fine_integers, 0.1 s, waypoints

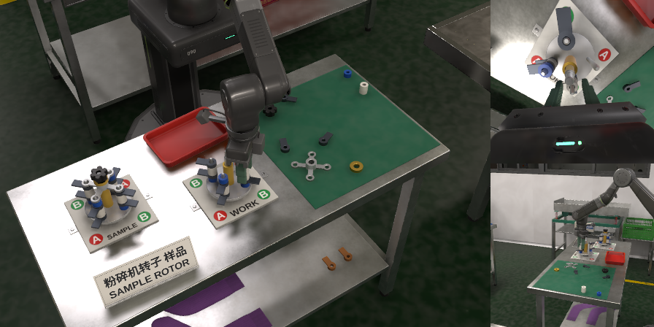R 656 -200 790, -1 1 -100, -69 73 1, 37. Base. Camera 1450 -664 1802, -59 35 -73, 54 84 -3
65568,-19991,78954,11572,-29152,-125,3724,0,0,0

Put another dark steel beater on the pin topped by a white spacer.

65168,-19542,83988,11712,-29136,-134,3724,-34,-19,0
